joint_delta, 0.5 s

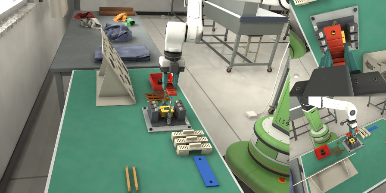R joints 56 92 -113 108 84 -67 -16, 835 -109 168, 1 0 -100, 93 -36 1, 32. Torso joints 523. Base. Camera 1410 636 639, -46 -74 -49, -86 50 4

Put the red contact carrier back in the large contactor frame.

R499488491493486505500468 B500500500
